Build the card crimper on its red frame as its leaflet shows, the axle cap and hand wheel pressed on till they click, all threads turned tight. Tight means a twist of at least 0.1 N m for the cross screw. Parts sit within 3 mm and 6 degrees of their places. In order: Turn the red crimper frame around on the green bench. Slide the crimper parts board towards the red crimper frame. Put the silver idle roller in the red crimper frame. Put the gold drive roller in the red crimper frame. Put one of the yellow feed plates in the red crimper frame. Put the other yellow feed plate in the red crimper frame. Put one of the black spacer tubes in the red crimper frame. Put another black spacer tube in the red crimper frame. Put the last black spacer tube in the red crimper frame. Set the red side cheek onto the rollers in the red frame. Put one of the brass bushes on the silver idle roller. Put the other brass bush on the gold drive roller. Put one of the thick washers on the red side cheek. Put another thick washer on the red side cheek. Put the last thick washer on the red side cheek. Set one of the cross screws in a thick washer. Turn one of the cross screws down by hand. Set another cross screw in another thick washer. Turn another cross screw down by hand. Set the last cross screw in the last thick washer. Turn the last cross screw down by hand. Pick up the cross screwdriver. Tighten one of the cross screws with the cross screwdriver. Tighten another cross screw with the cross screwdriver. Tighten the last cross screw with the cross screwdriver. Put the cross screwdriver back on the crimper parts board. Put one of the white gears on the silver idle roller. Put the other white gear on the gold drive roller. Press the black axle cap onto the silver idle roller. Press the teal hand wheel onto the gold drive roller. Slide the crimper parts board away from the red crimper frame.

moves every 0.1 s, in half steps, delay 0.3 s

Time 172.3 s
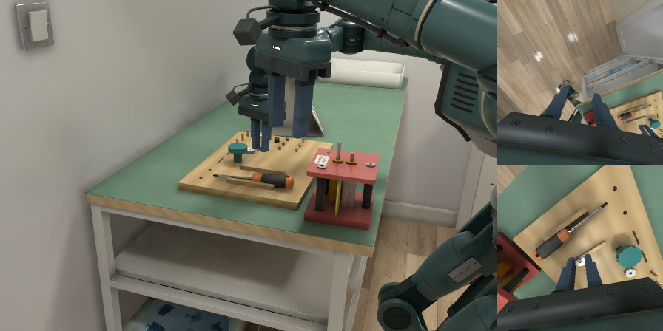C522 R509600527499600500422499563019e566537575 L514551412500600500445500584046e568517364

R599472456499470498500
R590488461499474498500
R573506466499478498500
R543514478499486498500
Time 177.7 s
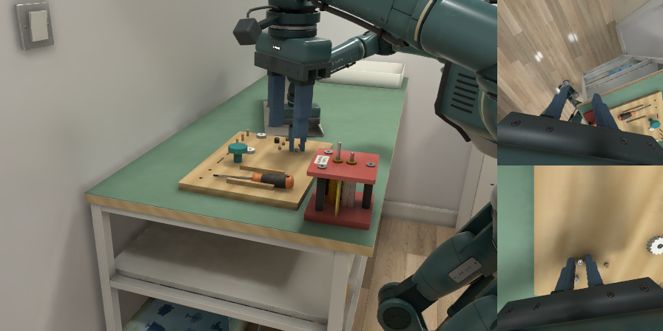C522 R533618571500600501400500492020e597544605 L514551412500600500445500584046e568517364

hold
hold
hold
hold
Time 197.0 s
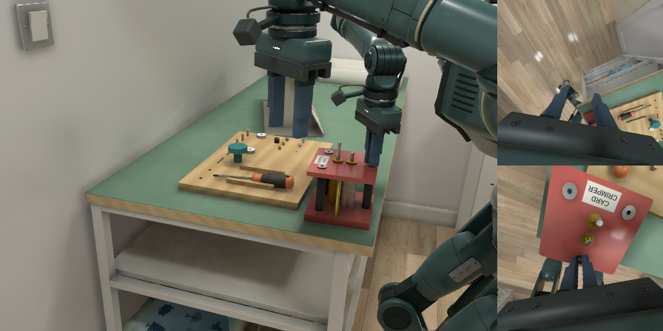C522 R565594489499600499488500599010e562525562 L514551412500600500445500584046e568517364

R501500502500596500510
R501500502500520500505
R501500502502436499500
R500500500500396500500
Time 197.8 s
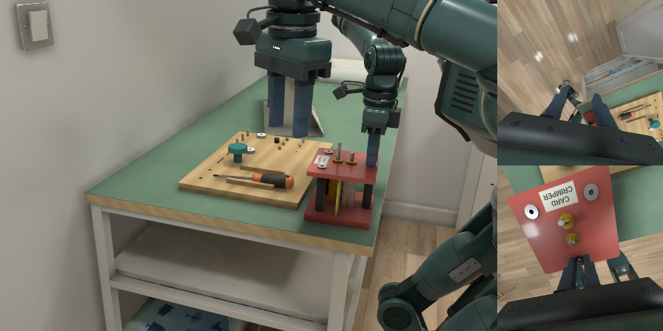C522 R565594489500600499525501597015e562523562 L514551412500600500445500584046e568517364

R500500500501388502500
R500500500500390500500
R500500500500390500500
R500500500500390500500
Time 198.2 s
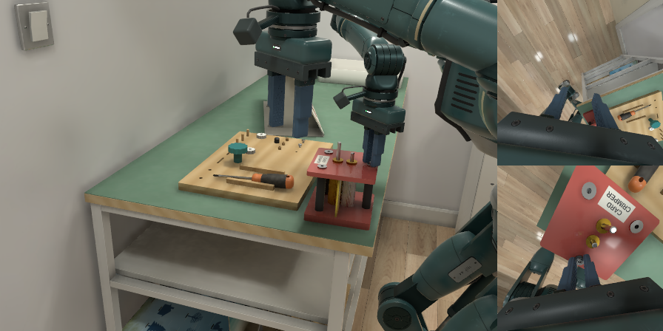C522 R565594489499600500445500584015e562525563 L514551412500600500445500584046e568517364

R500500500500390500500
R500500500500388500500
R500500500500388500500
R500500500502388499500e499502498
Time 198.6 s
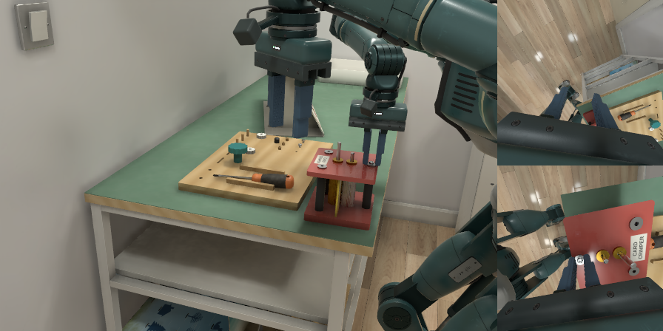C522 R565594489499600500401499516015e561529563 L514551412500600500445500584046e568517364

R500500500503390501500
R500500500500390500500
R500500500500388500500
R500500500500390500500
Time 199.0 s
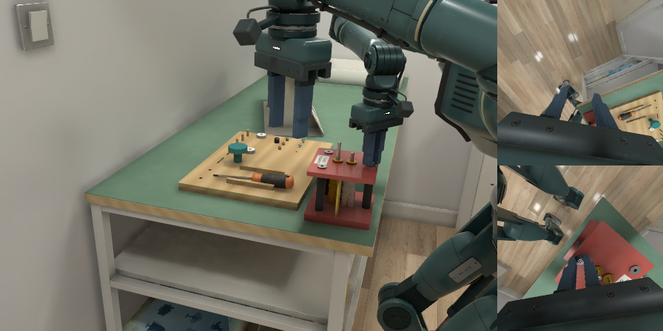C522 R565594489499600500422500438015e561531563 L514551412500600500445500584046e568517364

R502500499500390500500
R500500500500388500500
R500500500502390499500e498502496
R499500498502390499500
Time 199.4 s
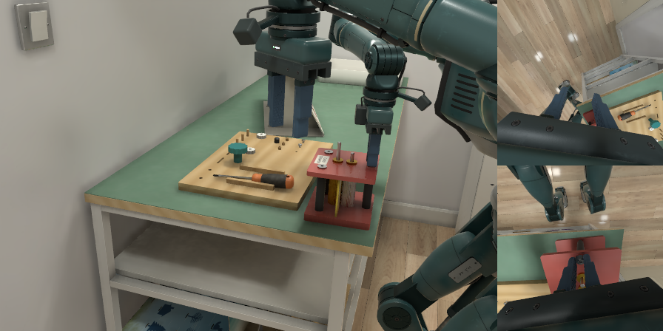C522 R565594489499600500493500400015e561533564 L514551412500600500445500584046e568517364

R499500498500396500500
R500500500500434500500
hold
hold
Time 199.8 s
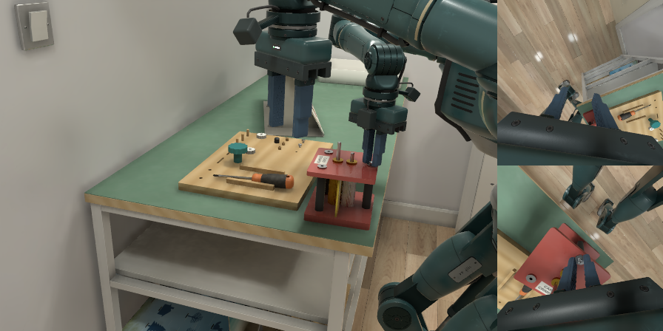C522 R565594489500600500569500427015e560534563 L514551412500600500445500584046e568517364

R500500500500500500500
hold
hold
R500500500500546500485
R500500500500592500500
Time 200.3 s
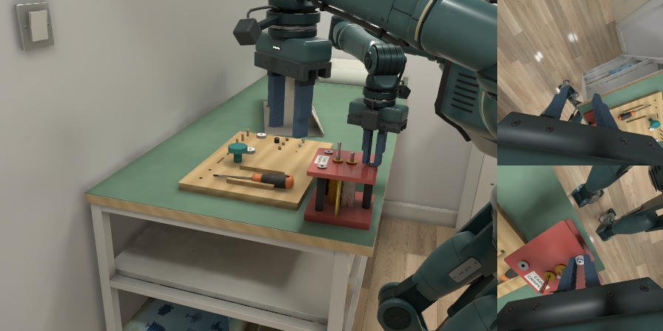C522 R565594489500600500582500442015e560535563 L514551412500600500445500584046e568517364

R500500500500610500500e501488497
R500500500500612500500
R500500500498612501500
R500500500498610501500
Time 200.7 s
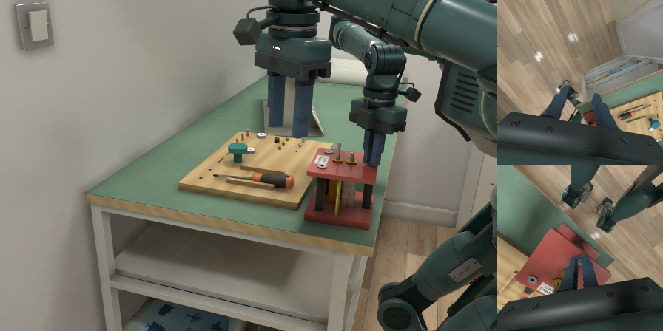C522 R565594489500600500550500413010e560534563 L514551412500600500445500584046e568517364

R500500500500612500500
R500500500500612500500e501488497
R500500500500612500500
R500500500500610500500
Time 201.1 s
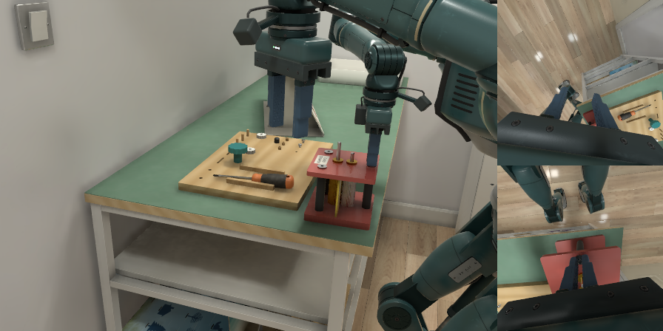C522 R565594489499600500469499405009e561532563 L514551412500600500445500584046e568517364

R501500502500610500500
R501500502500612500500
R501500502500612500500e502486499
R501500502500612500500
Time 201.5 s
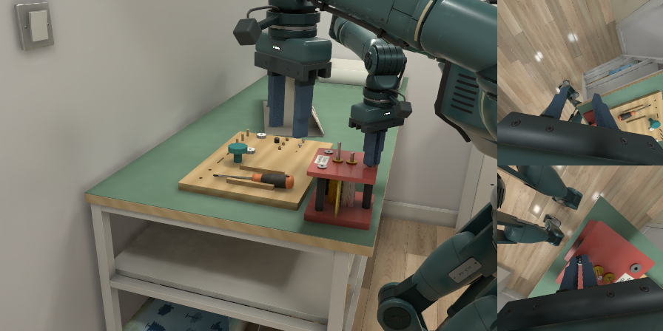C522 R565594489499600500409499459009e561530563 L514551412500600500445500584046e568517364

R501500502500610500500
R501500502500610500500
R501500502500610500500
R501500502500610500500e503482497
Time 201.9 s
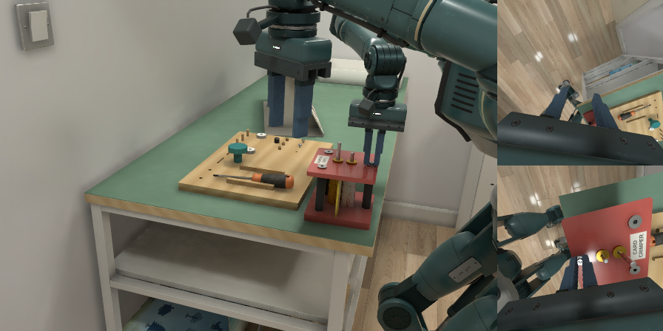C522 R565594489500600500408500540009e561528563 L514551412500600500445500584046e568517364

R501500502500610500500
R501500502500612500500
R501500502500610500500
R501500502500610500500
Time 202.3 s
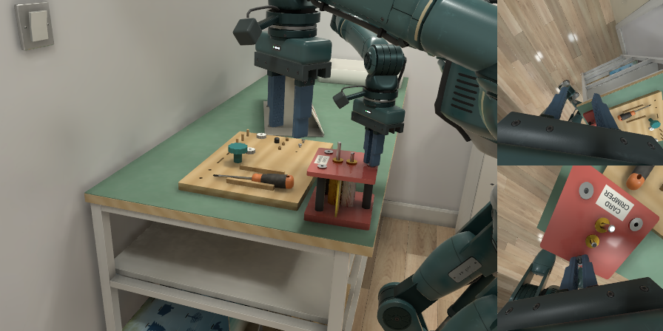C522 R565594489499600499468500595009e561526563 L514551412500600500445500584046e568517364

R501500502500612500500
R501500502500596500510e505482496
R501500502500520500506
R500500500500436500500
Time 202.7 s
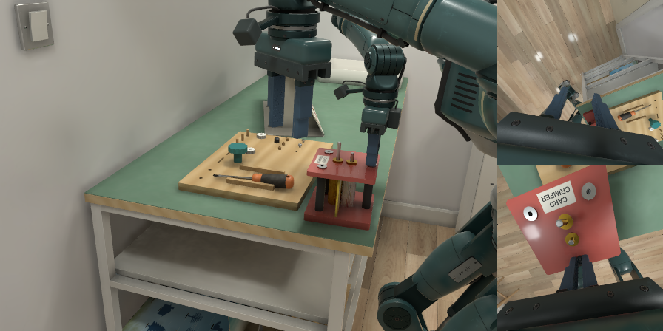C522 R565594489499600499548501588009e562523562 L514551412500600500445500584046e568517364

R500500500500396500500
R500500500500388500500
R500500500500390500500
R500500500501390502500
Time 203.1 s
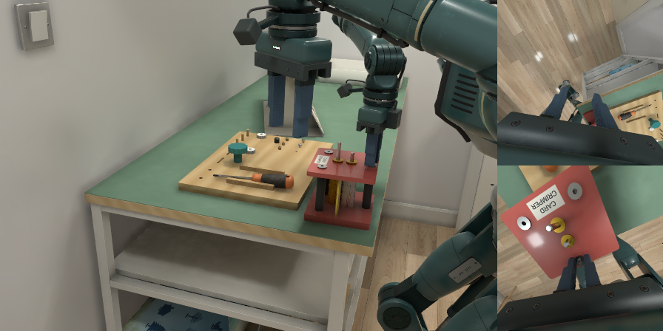C522 R565594489499600499544501590015e562522562 L514551412500600500445500584046e568517364

R499500498501390502500
R500500500502390499500e497506499
R500500500502388499500
R500500500500390500500
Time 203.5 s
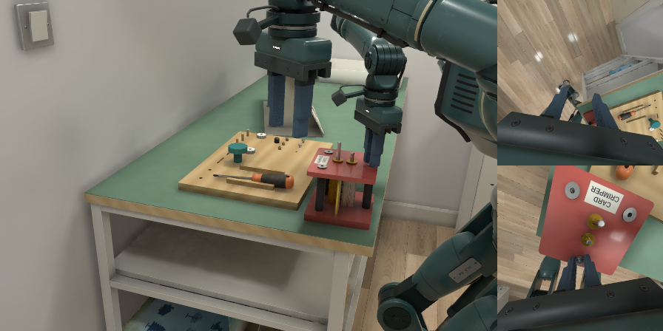C522 R565594489499600500464500593015e562526563 L514551412500600500445500584046e568517364

R500500500500388500500
R500500500500388500500
R500500500500390500500
R500500500500390500500
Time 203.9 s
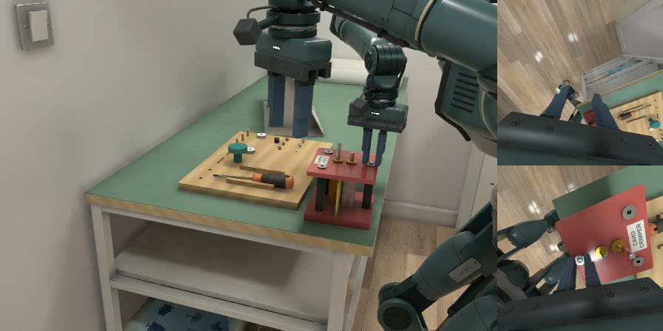C522 R565594489499600500407499536015e561528563 L514551412500600500445500584046e568517364

R500500500500390500500
R500500500500390500500e501500497
R500500500502388499500
R500500500502390499500
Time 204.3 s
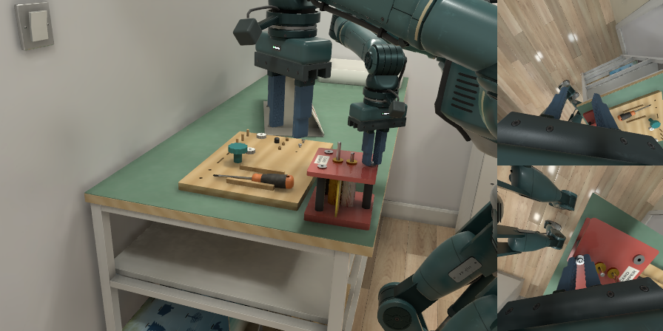C522 R565594489499600500411499455015e561531563 L514551412500600500445500584046e568517364

R500500500500390500500
R500500500500390500500
R500500500500388500500
R499500498500388500500
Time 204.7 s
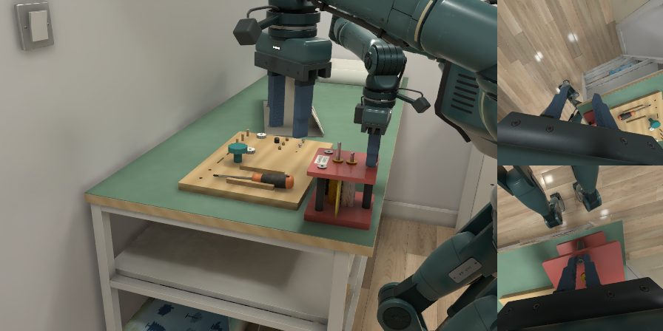C522 R565594489500600500473500404015e561532563 L514551412500600500445500584046e568517364

R500500500500390500500
R500500500501404502485
R500500500501480502500e500492500
R500500500500564500500
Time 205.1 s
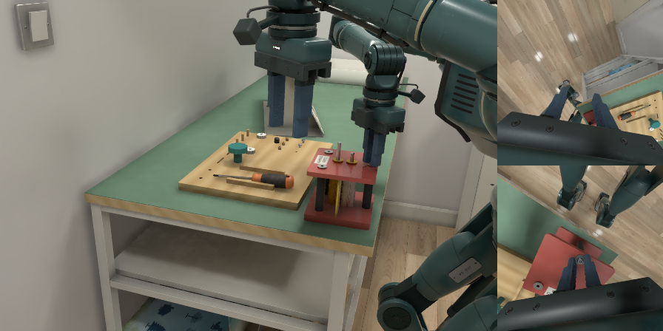C522 R565594489499600499553500415015e561534564 L514551412500600500445500584046e568517364

R500500500499604498500
R500500500499610498500
R500500500500610500500
R500500500500612500500
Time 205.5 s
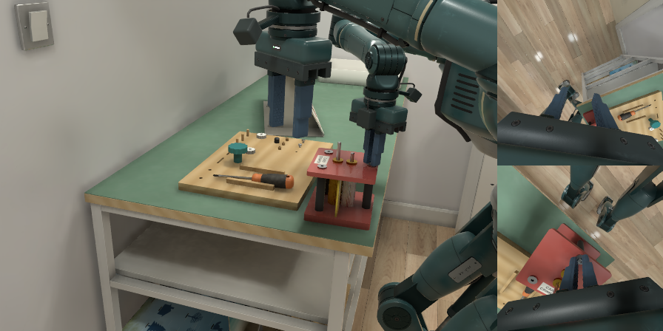C522 R565594489499600500549500413010e561534564 L514551412500600500445500584046e568517364

R500500500500612500500e501488502
R500500500500612500500
R500500500500610500500
R500500500500610500500
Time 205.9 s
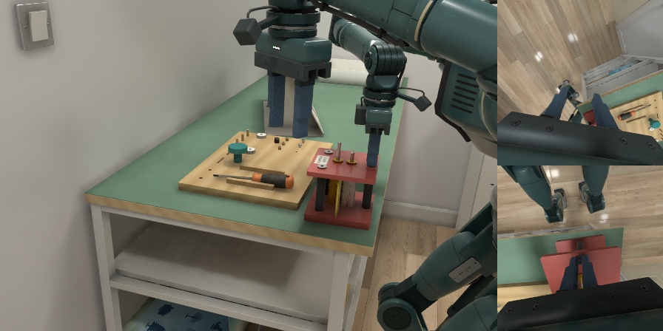C522 R565594489499600500469500405010e561533563 L514551412500600500445500584046e568517364

R501500502498610501500
R501500502498610501500e503484503
R501500502500612500500
R501500502502610499500
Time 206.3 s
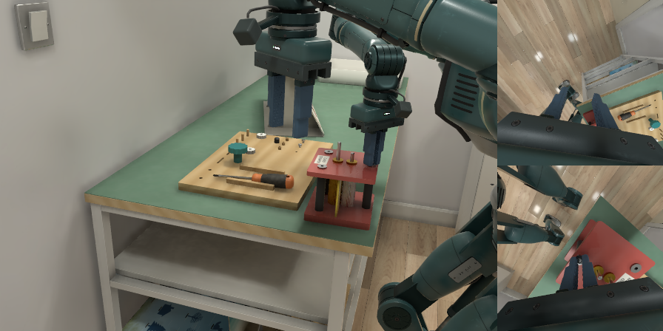C522 R565594489500600500409500459010e561531563 L514551412500600500445500584046e568517364

R501500502500610500500
R501500502500612500500
R501500502500612500500
R501500502500610500500e503484497
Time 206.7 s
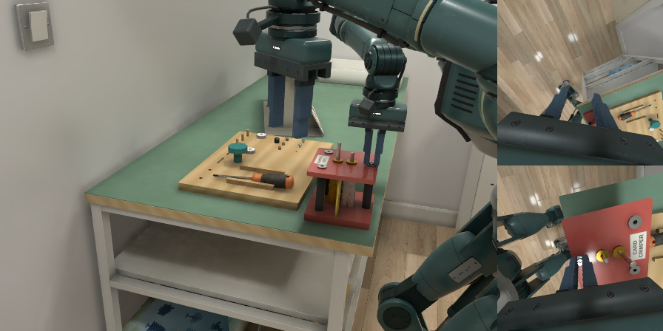C522 R565594489499600500408500540010e561528563 L514551412500600500445500584046e568517364

R501500502500610500500
R501500502500612500500
R501500502500612500500
R501500502500610500500
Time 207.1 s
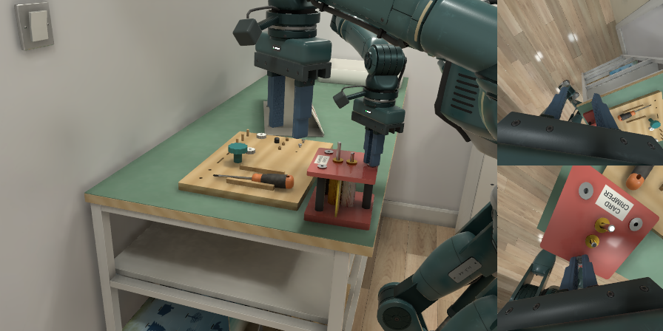C522 R565594489499600499468500595010e561526563 L514551412500600500445500584046e568517364

R501500502500610500500e503482497
R501500502500604500500
R501500502500566500500
hold
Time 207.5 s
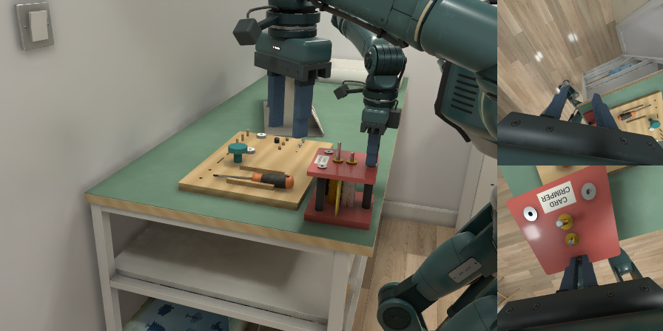C522 R565594489499600499548501588010e562524562 L514551412500600500445500584046e568517364

hold
hold
R501500502500500500510
hold
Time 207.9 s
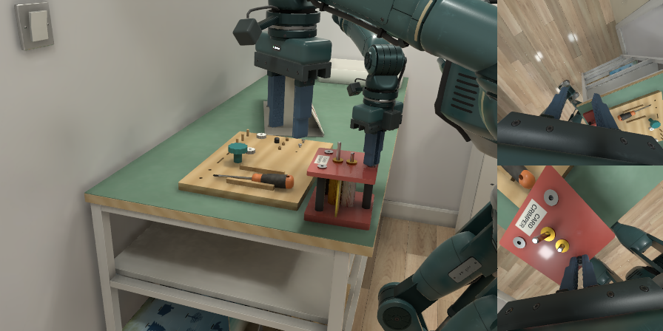C522 R565594489499600499578501562010e562521562 L514551412500600500445500584046e568517364

hold
hold
R499494498
R500484500
R496472515500492500500
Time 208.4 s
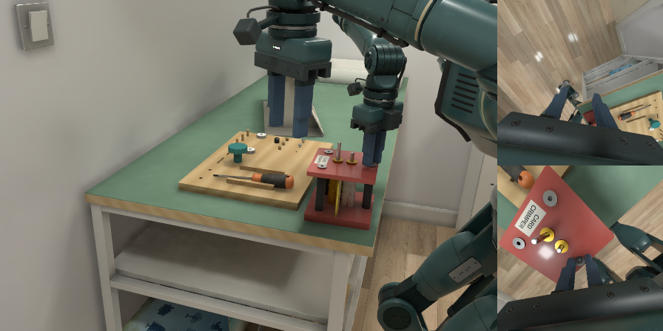C522 R565594489499600499578501562020e562521562 L514551412500600500445500584046e568517364

R486460542502478499500
R478468567502460499500
R472494583499440498500
R469516596499430498500
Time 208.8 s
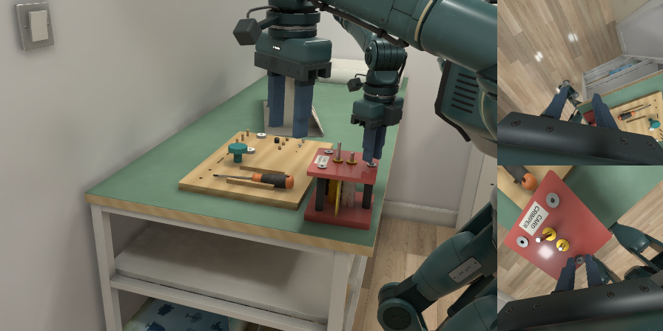C522 R565591490499600500577501564020e563520564 L514551412500600500445500584046e568517364

R467524601500430500500
R467524601500432500500
R467524599500432500500
R467524601501432502500e563522559
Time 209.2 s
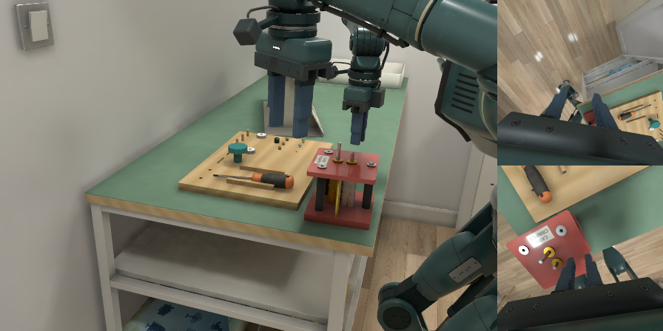C522 R559588507500600499546501589020e572523581 L514551412500600500445500584046e568517364

R467524601501432502500e560520549
R467524601503430501500e558520544
R469526600502430499500e552522536
R467524599500432500500e546518527
